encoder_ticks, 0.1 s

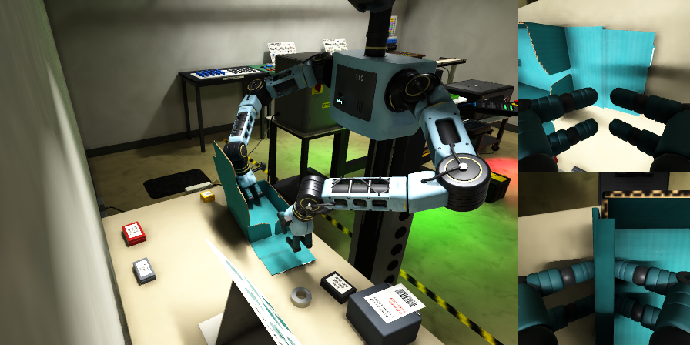R joints 65 38 -103 85 86 -73 -42, 389 -184 15, -31 0 -95, -1 100 0, 10, tips 19 -12 108, 19 13 109, -19 14 104, -19 -13 104. L joints 42 61 -67 108 83 -60 -52, 411 177 94, 0 -44 -90, -2 90 -44, 10, tips 18 13 109, 19 -13 109, -19 -13 109, -19 13 109. Torso joints 842. Base. Camera 773 840 689, -33 -83 -46, -93 37 -1
2792,2481,881,3020,3023,1218,1568,10,19,-12,108,19,13,109,-19,14,104,-19,-13,104,2522,2741,1287,3272,2997,1361,1459,10,18,13,109,19,-13,109,-19,-13,109,-19,13,109,842,0,0,2048

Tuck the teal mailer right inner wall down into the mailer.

2846,2576,885,3216,2935,1224,1685,57,19,-41,120,19,45,123,-19,42,127,-19,-41,126,2522,2742,1286,3274,2996,1362,1460,10,18,13,109,19,-14,109,-19,-13,109,-19,14,109,842,0,0,2048
